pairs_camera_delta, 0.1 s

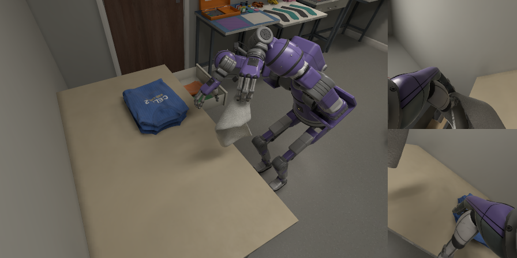R 75 -138 1181, -2 69 73, -88 34 -34, 96, tips 15 -12 123, 21 102 125, 4 106 125, -12 107 121. L 164 -114 783, -16 91 38, 28 -32 90, 1, tips 17 -39 123, 20 -57 126, 4 -54 124, -13 -50 122. Base. Camera 1697, 2 -69 -73

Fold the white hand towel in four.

R: position x=+0 y=+0 z=+0 thumb thumb_x=+0 thumb_y=+0 thumb_z=+0 index index_x=+0 index_y=+4 index_z=-1 middle middle_x=+0 middle_y=+0 middle_z=+0 ring ring_x=+0 ring_y=+0 ring_z=+0 | L: position x=+0 y=+0 z=+0 grip=-1 thumb thumb_x=+1 thumb_y=-17 thumb_z=-7 index index_x=+0 index_y=+13 index_z=-5 middle middle_x=+0 middle_y=+4 middle_z=-2 ring ring_x=+0 ring_y=+0 ring_z=+0 | base forward=+0 left=+0 turn_left=+0.0
